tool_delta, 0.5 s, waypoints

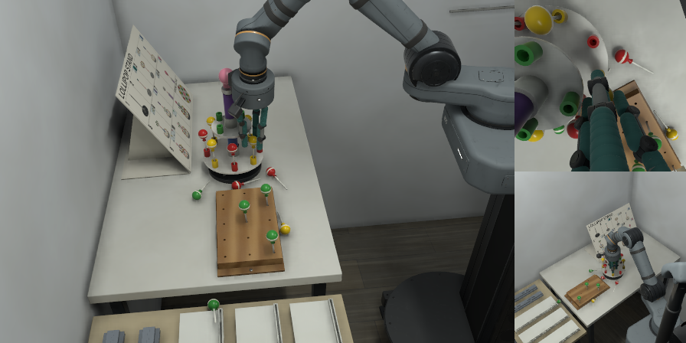R -45 784 1091, -5 99 11, 96 2 26, 30. Base. Camera 906, -3 63 78, 100 4 0

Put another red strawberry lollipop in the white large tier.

R499499488500500500501 B500500500
